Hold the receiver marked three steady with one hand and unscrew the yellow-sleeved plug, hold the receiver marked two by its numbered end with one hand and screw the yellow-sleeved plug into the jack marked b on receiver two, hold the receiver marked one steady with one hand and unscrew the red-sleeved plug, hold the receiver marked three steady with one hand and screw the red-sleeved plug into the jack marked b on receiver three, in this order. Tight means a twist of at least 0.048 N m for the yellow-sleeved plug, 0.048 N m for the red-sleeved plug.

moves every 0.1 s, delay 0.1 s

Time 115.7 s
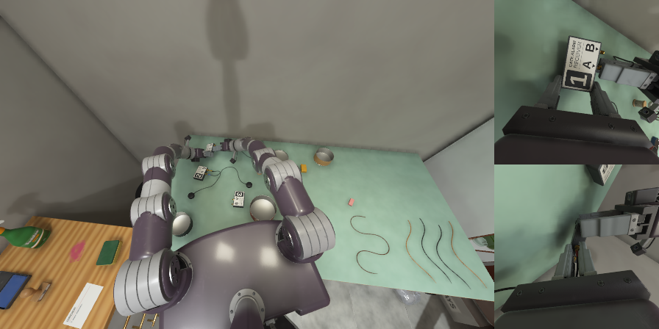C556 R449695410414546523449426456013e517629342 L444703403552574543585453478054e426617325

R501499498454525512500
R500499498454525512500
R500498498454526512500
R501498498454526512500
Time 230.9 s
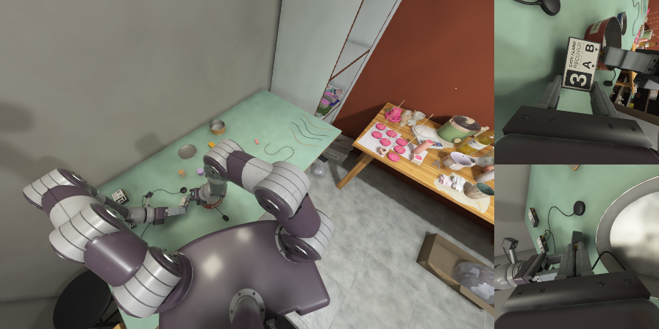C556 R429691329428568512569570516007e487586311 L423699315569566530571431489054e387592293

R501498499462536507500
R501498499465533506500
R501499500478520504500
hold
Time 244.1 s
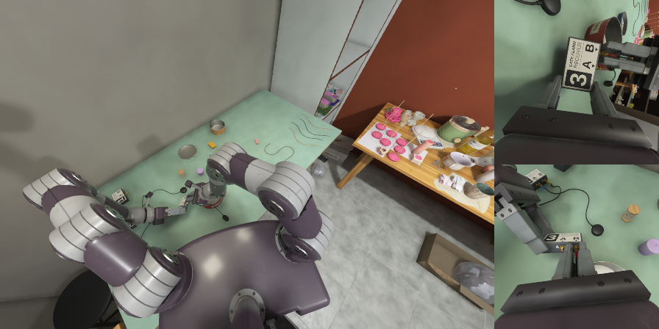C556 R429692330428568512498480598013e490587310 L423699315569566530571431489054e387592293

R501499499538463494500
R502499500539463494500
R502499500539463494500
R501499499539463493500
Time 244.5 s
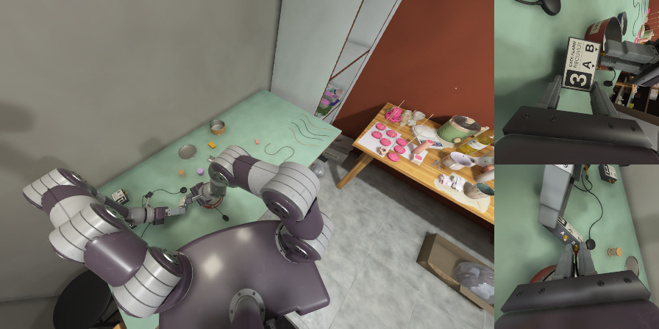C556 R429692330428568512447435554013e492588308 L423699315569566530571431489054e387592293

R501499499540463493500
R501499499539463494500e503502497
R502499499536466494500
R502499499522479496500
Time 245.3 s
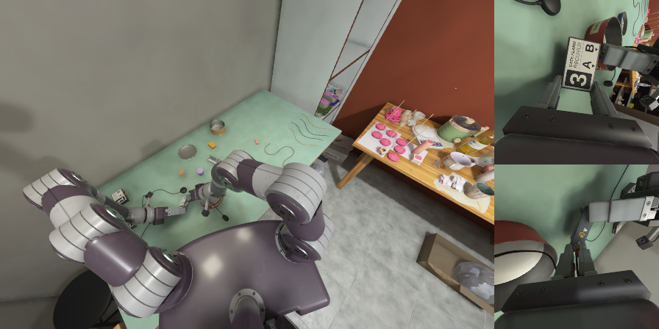C556 R429692330428568512434438458013e495590306 L423700315569566530572431489054e387592293

hold
hold
hold
hold
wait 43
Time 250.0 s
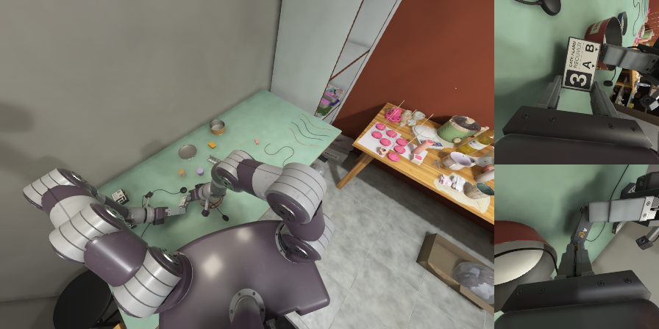C556 R429692330428568512434438458007e495590306 L423700315569566530572431489054e387592293

hold
R502499500497503501500
R501499500483516503500
R501499499469530505500
R501499499463536506500
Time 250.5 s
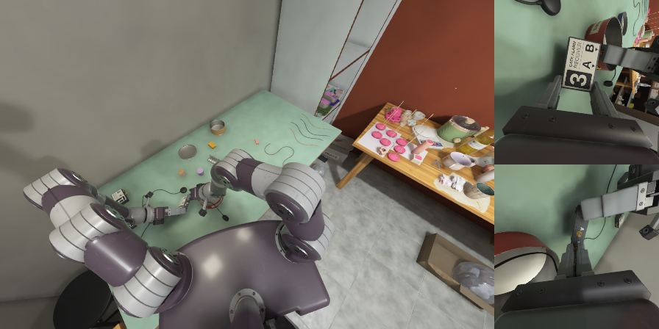C556 R429692330428568512431430482007e494589307 L422699315569566530572431489054e387592293

R501499499461537507500
R501499499461537507500
R501499500461537507500
R501499500461537507500
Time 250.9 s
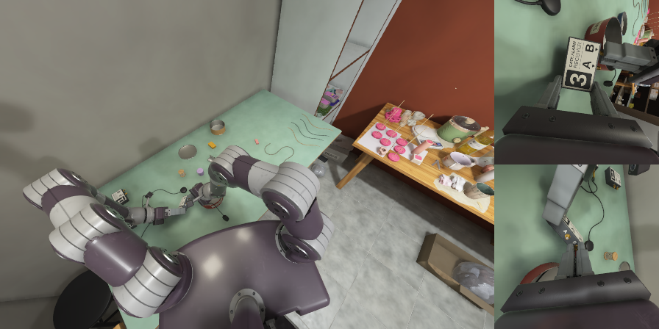C556 R429692330428568512451437560007e492588308 L423699315569566530571431489054e387592293

R501499499461537507500
R501499499462537507500
R501499499461537507500
R501499500461537507500
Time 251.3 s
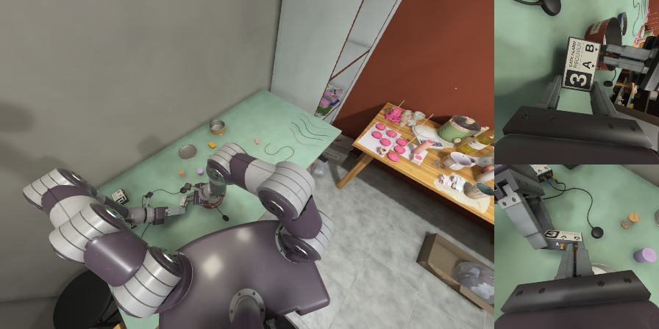C556 R429692330428568512503486599007e490587310 L423699315569566530572431489054e387592293

R501499500461537506500
R501499500461538506500
R501499499462537507500
R501499500462537507500
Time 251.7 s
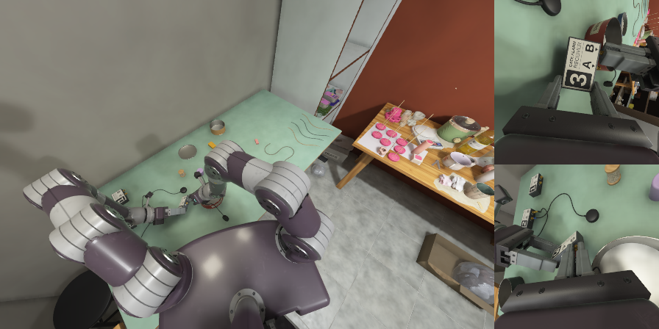C556 R429692330428568512554544572007e488586311 L423700315569566530572431489054e387592293

R501499500461537507500
R501499500461537506500
R501499500461537506500
R501499500461538507500
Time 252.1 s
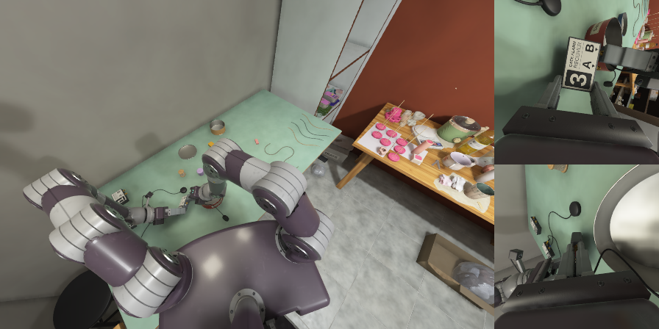C556 R429692330428568512569573498007e486586313 L423700315568566530572431489054e387592293

R501499500464535506500
R502499500478521504500
R502499500493507501500
hold
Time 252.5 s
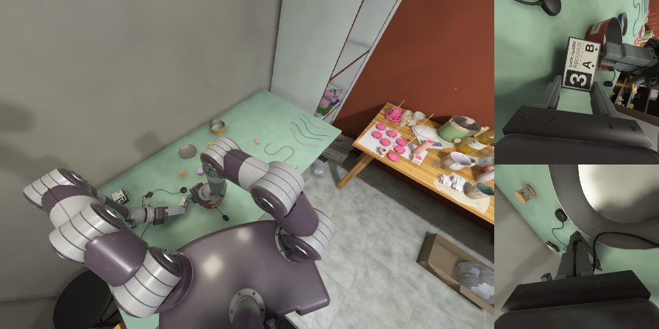C556 R429692330428568512551564443007e485586313 L423700315568566530572431489054e387592293

hold
R501499500500500500505
hold
hold
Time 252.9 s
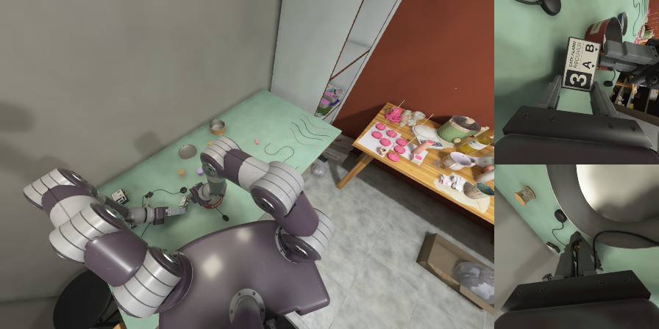C556 R429692330428568512551564442012e485585313 L423700315569566530572431489054e387592293

hold
R501499499504497500500
R501499499517484498500
R502499499532470495500
R502499499538464493500
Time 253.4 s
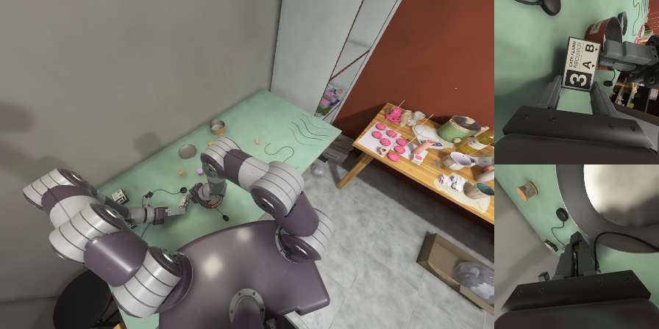C556 R429692330428568512557569456012e485586313 L423699315569566530571431489054e387592293

R501499499539463493500
R501499499539463494500
R501499499539463494500
R501499499539463494500
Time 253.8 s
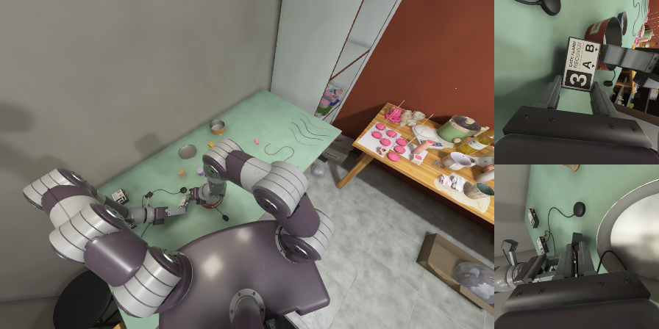C556 R429692330428568512568565535012e487586312 L423699315569566530571431489054e387592293

R502499499539463494500
R502499499539463493500
R501498500539463493500
R501499499539463494500
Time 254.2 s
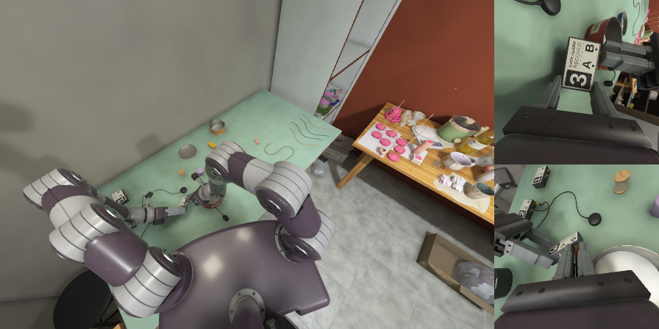C556 R429692330428568512533518593012e489587311 L423699315569566530571431489054e387592293

R501499500539463494500
R502499499539463494500
R501499499539463494500
R501499500539463494500
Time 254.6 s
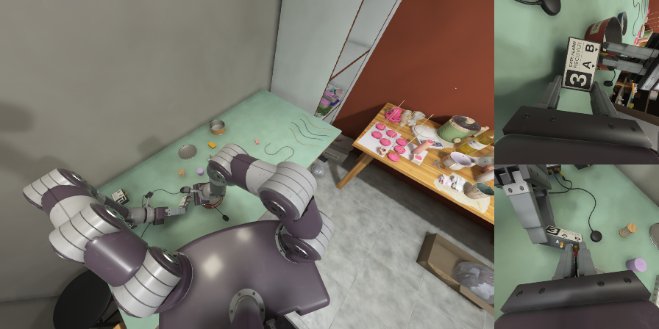C556 R429692330428568512477460588012e491588309 L423700315569566530571431489054e387592293

R501499500539463493500e503501497
R502499499539463493500
R501499499539463494500
R501499499539463494500
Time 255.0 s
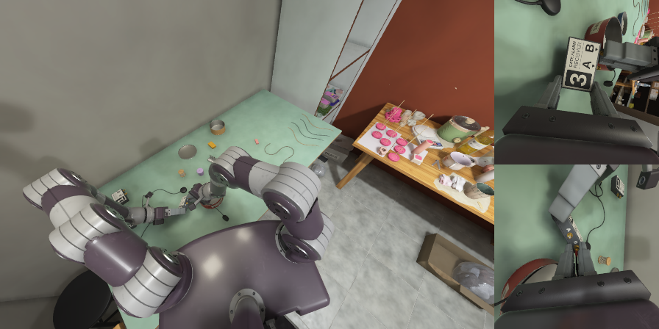C556 R429692330428568512434427516012e494589307 L423699315569566530571431489054e387591293

R501499499536466494500
R502499499522479496500
R501498499508493498500
R501499500
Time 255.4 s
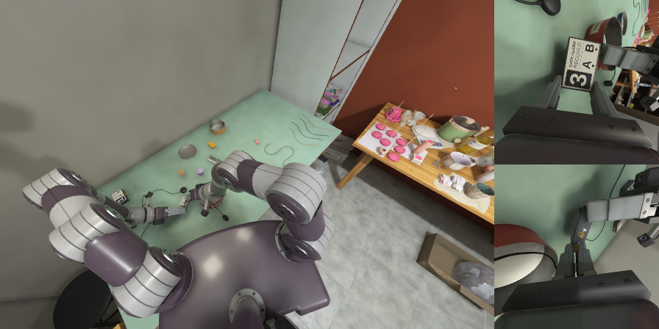C556 R429692330428568512434437460012e495590306 L423699315569566530571431489054e387592293

R501499500500500500494
R501499499500500501494
hold
hold
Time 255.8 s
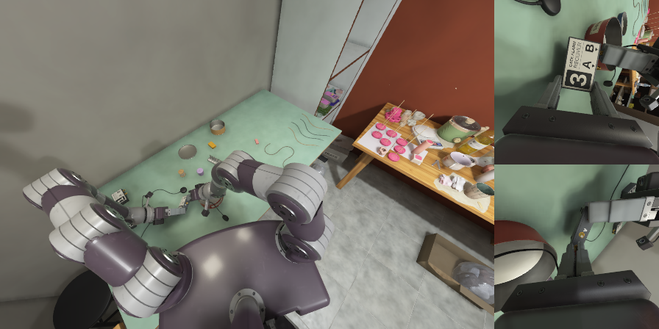C556 R429692330428568512434438458007e495590306 L423699315569566530572431489054e387592293

hold
hold
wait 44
R501499500497503500500
R501499500483516503500
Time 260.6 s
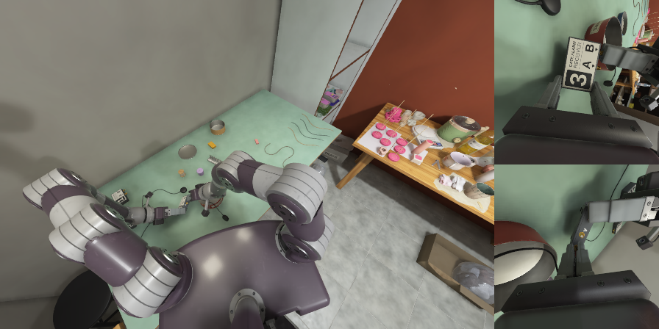C556 R429692330428568512434437458007e495590306 L423699315569566530572431489054e387592293

R501499499468530506500
R502499499462536507500
R501499499462536506500
R501499499461537506500
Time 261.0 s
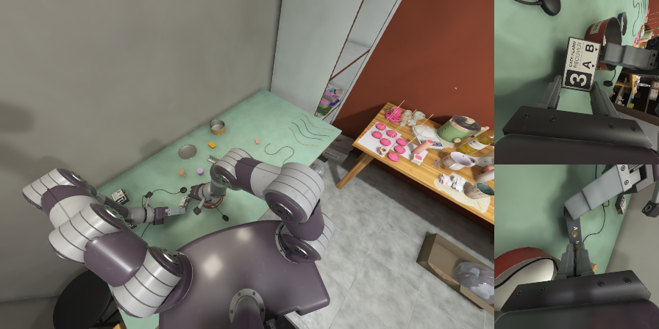C556 R429692330428568512433427513007e493589307 L423699315569566530571431489054e387591293

R501499499461537507500
R501499499462537507500
R501499499461537507500
R501499499461537507500
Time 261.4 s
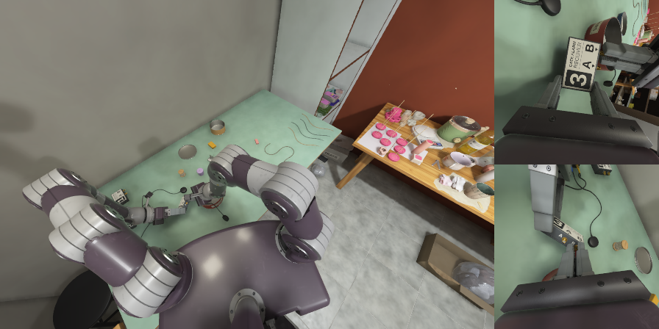C556 R429692330428569512468452582007e491588309 L423699315569566530571431489054e387592293

R501499500461537507500
R501499500462537507500
R501499500461537507500
R501498499461537507500
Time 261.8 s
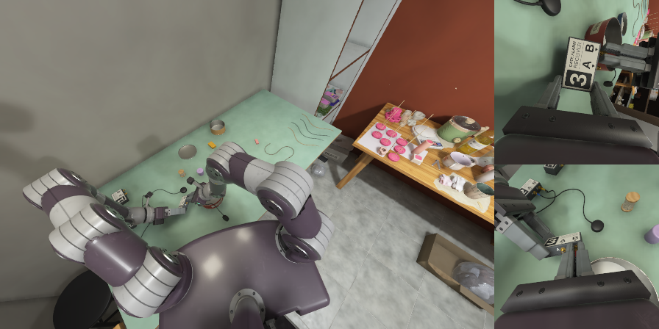C556 R429692330428568512525509596007e489587311 L423699315569566530572431489054e387592293

R501499499461537506500
R501499500462537506500
R501499500462537506500
R501499500461538507500
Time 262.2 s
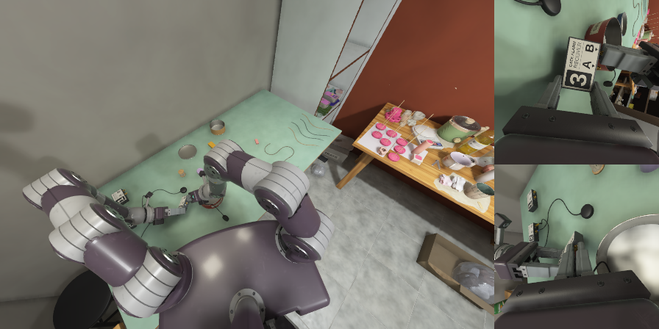C556 R429692330428568512564560548007e487586312 L423699315569566530571431489054e387592293

R501499500461538507500
R501499500461537507500
R501499500464534506500
R502499500478522504500
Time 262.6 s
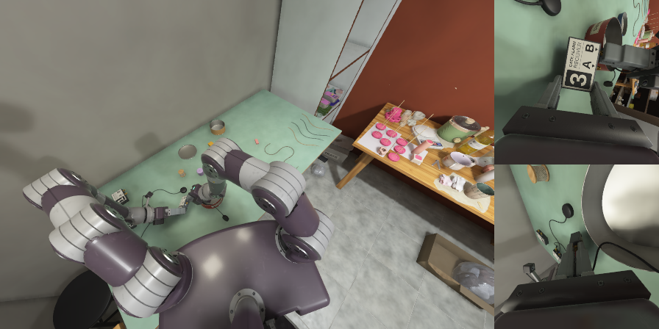C556 R429692330428568512562571467007e486586313 L423699315568566530572431489054e387591293

R502499500493507501500
R501499500499501500500
hold
R501499500501500500505
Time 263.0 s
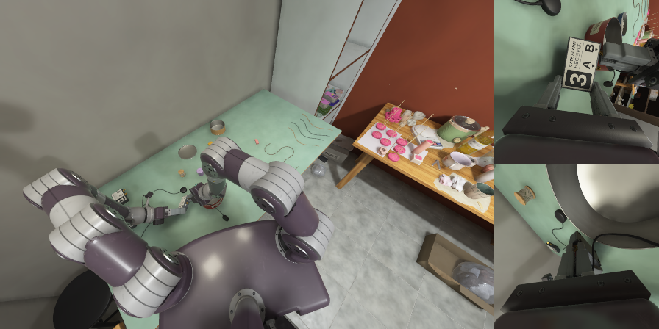C556 R429692330428568512551564442007e485586313 L423699315568566530572431489054e387592293

hold
R502499499
hold
R501499499503497500500
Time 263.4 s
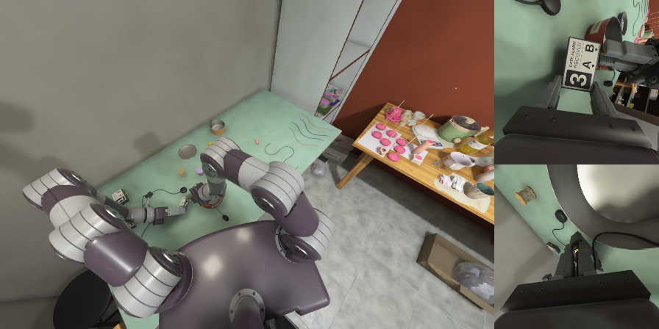C556 R429692330428568513551564443012e485586313 L423699315569566530571431489054e387592293

R501499499517484497500
R501499499532470494500
R501499500538464494500
R502499499539463494500
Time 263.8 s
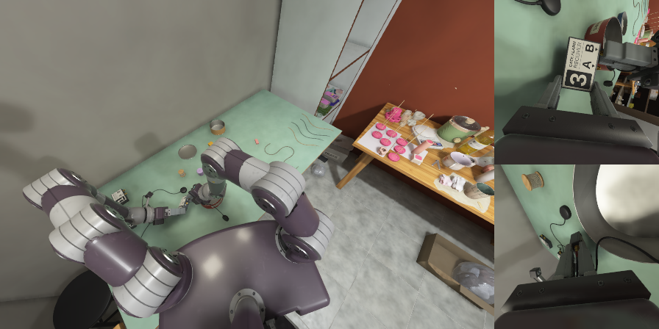C556 R429692330428568513564572474012e486586313 L423699315569566530571431489054e387592293

R502499500539463493500
R501499499539463493500
R501498499539463494500
R501499499539463494500
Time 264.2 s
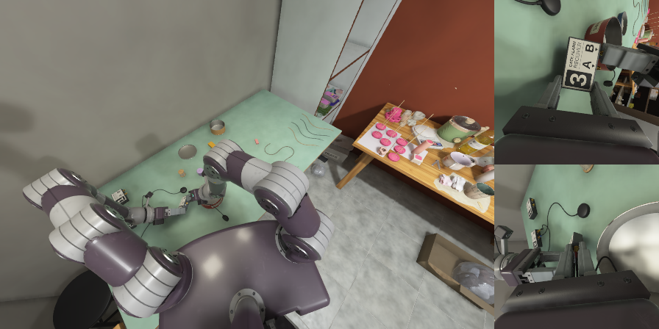C556 R429692330428568512563557553012e487586312 L423699315569566530571431489054e387592293

R502500499539463493500
R502499499539463493500
R501499500539462494500e502501499
R501499500539462494500
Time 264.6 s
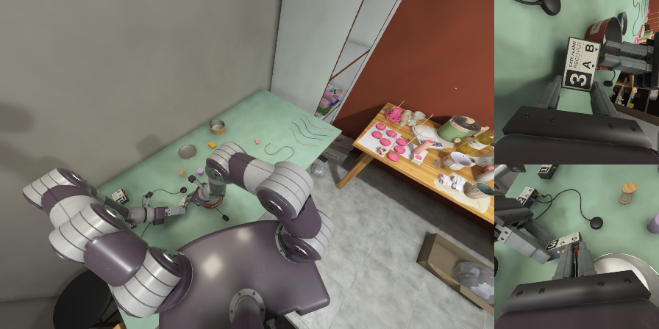C556 R429692330428569512520504598012e489587310 L423699315569566530571431489054e387592293

R501499499539463494500
R501499499539463494500
R501499499539463494500
R502499499539463493500
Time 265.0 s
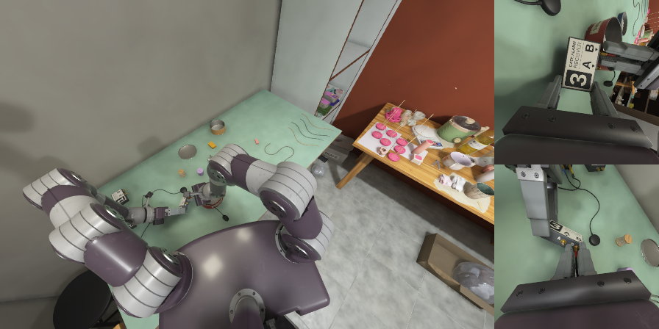C556 R429692330428568512464448577012e491588309 L423699315569566530571431489054e387592293

R501498500539463493500
R501499499539463494500
R501499499539463494500
R502499499536466494500e503502497
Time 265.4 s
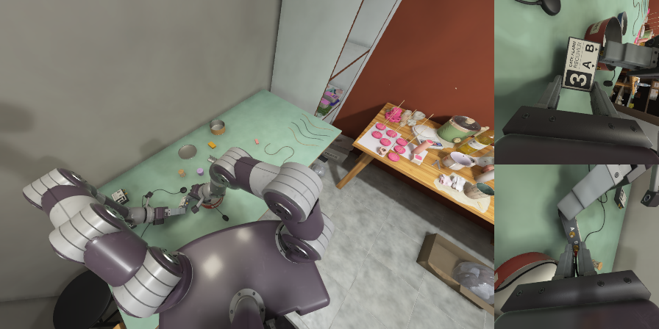C556 R429692330428568512432427505013e494589307 L423699315569566530571431489054e387592293

R502499499523479496500
hold
R501499500501499500500
R501499500500500500494
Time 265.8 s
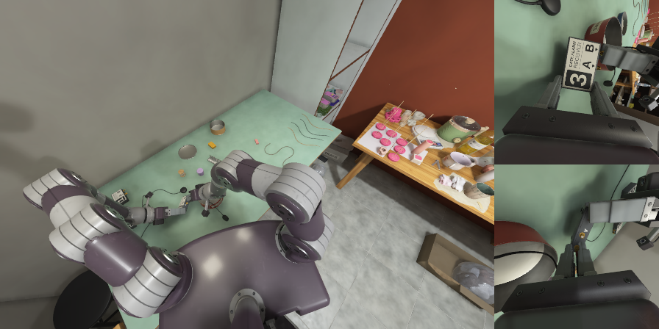C556 R429692330428568512434438458012e495590306 L423699315569566530571431489054e387592293

R501499499500500500494
hold
hold
hold
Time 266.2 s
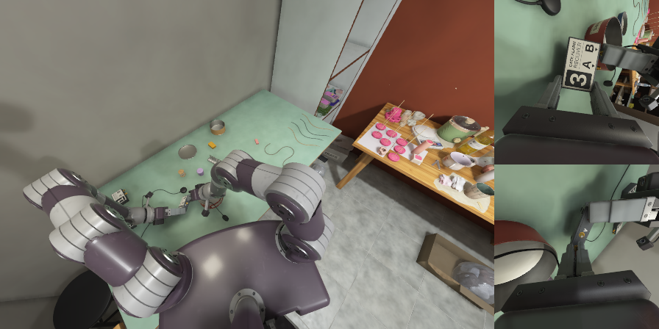C556 R429692330428568512434438458007e495590306 L423699315569566530572431489054e387592293

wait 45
R501499500497503501500
R501499500483516503500
R501499499468530505500
R501499499462536507500
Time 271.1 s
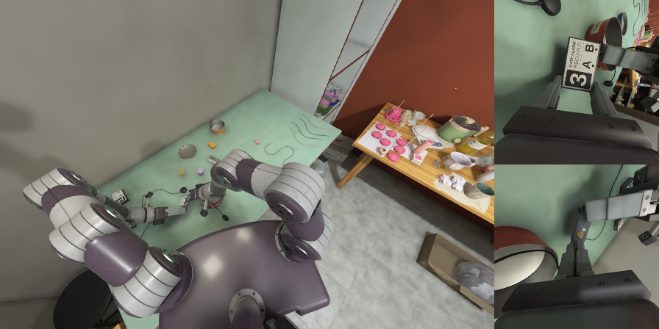C556 R429692330428568512431433473007e494589307 L422699315569566530572431489054e387592293

R501499499461537507500
R501499499461537507500
R501499499461537507500
R501499499461538507500
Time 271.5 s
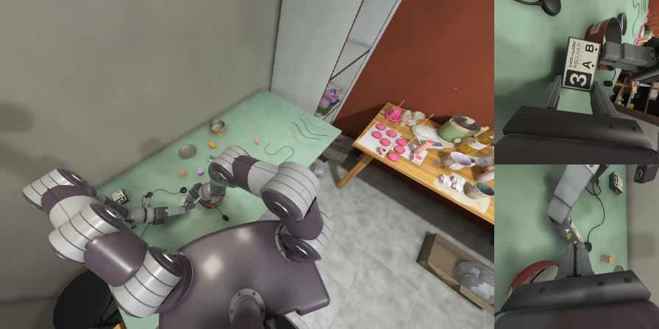C556 R429692330428568512446434551007e492588309 L422699315569566530571431489054e387592293

R501498499462537507500
R501499499461536507500
R501499500461537507500
R501499500461538507500
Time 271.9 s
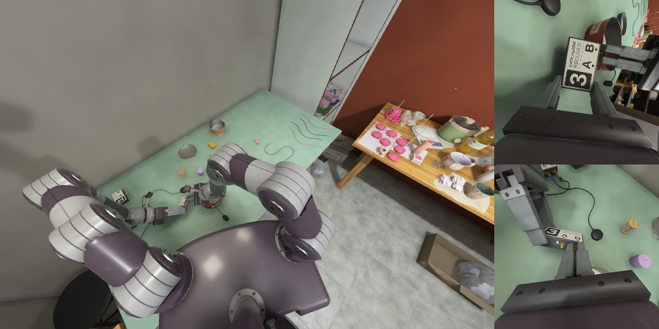C556 R429692330428568512496478598007e489587310 L422699315569566530571431489054e387592293

R501498500461537507500
R501499499461537507500
R501499500462537506500
R501498500462536506500
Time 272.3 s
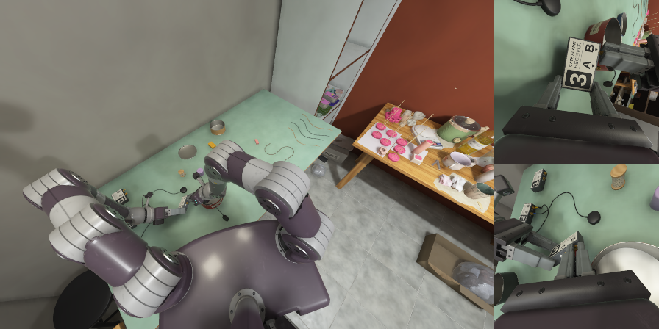C556 R429692330428568512549538578007e488587312 L423699315569566530571431489054e387592293

R501499500461537507500
R501499500461538507500
R501499500461538507500
R501499500461537507500
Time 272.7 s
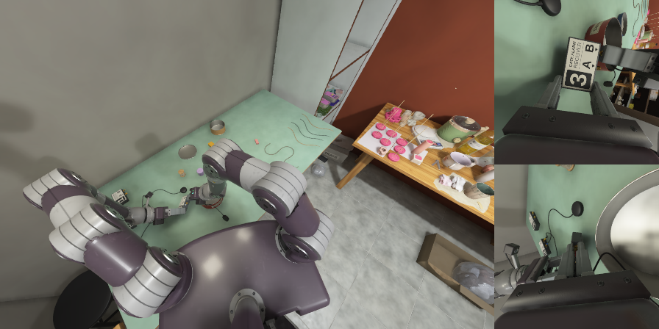C556 R429692330428568512569572508007e486586313 L423699315568566530572431489054e387592293

R501499500464534506500
R501499500478522503500
R501499500493508501500
hold
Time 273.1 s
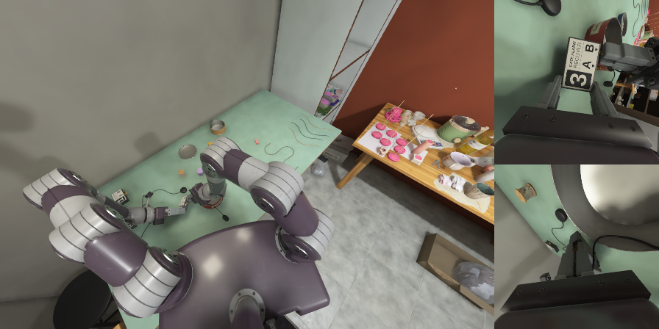C556 R429692330428568512552564444007e485586313 L423699315568566530572431489054e387592293

hold
R502499500500499500505
hold
hold
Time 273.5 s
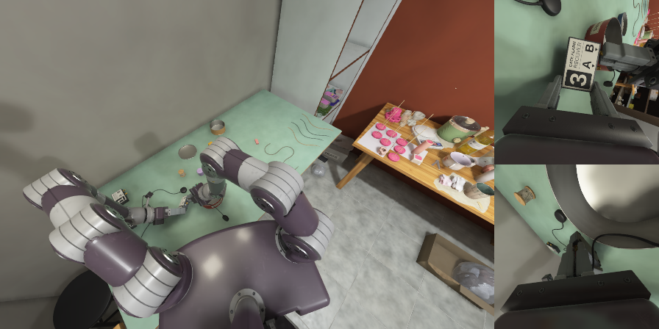C556 R429692330428568512551564442011e485586314 L423699315568566530572431489054e387592293

R501499499501500500500
R501499498509492499500
R501499499524478496500
R501499500534468495500
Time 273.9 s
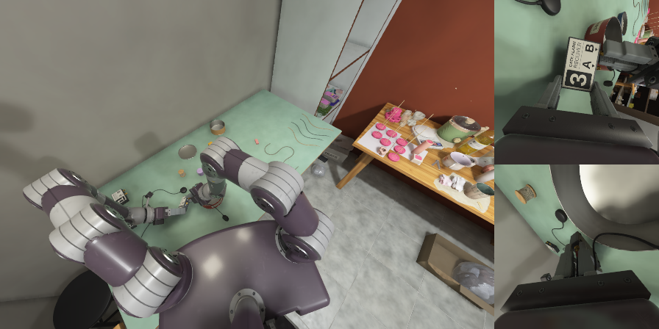C556 R429692330428568512554566449012e485586313 L423699315569566530571431489054e387592293

R501499499537465494500
R502499499537465494500
R501499499536466494500
R501499499537465494500
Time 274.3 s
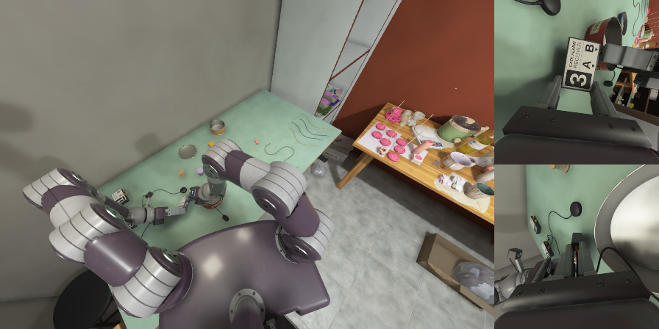C556 R429692330428568512569569520012e486586312 L423699315569566530571431489054e387592293

R502499499537465494500
R502499500537466494500
R501499500536466494500
R501498499536465494500
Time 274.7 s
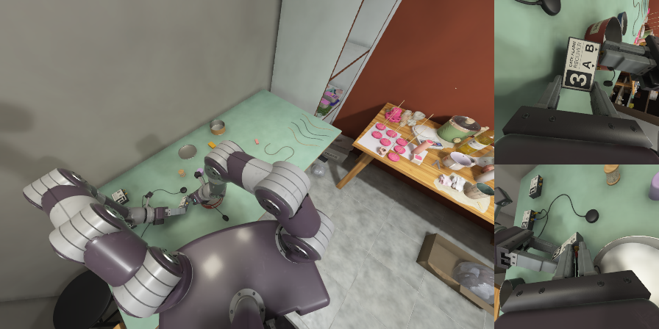C556 R429692330428568513545532583012e488587311 L423699315569566530571431489054e387592293

R502499499537465494500
R501499499537466494500
R501499499536466494500
R502499499536465494500
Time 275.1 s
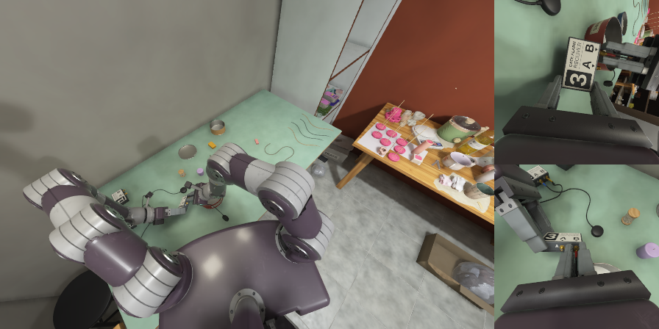C556 R429692330428568513495477597012e490587310 L423699315569566530571431489054e387592293

R502499500536465494500
R501499499528473495500e501501498
R501499499514487498500
hold
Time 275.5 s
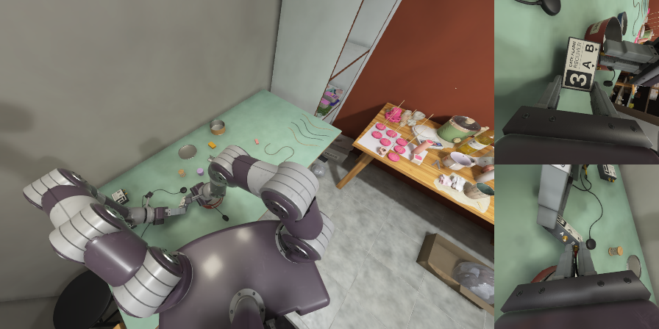C556 R429692330428568512451437560012e491588309 L423700315569566530571431489054e387592293

hold
R501499499500501500494
R501499499500500500494
hold
